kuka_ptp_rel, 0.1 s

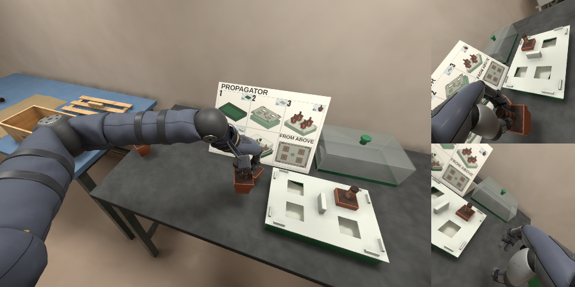R joints 38 133 -55 135 86 -29 35, 330 -460 223, 0 0 -100, 98 -17 0, 40, tips 15 19 124, 24 74 125, 6 75 125, -10 40 66, -21 39 59. L joints 82 32 -84 113 64 -63 34, 483 -9 168, 0 0 -100, -63 78 0, 13, tips 15 -31 124, 24 -58 125, 6 -60 125, -10 -42 56, -22 -42 51. Torso joints 681. Base. Head 11 43. Camera 131 15 597, 71 13 -69, 18 -98 0

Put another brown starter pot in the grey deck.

R: GRIP(39.7)
L: PTP_REL {A1 0.08, A2 -3.72, A3 0.34, A4 -3.80, A5 0.99, A6 0.61, A7 -2.10}
L: GRIP(0.0)
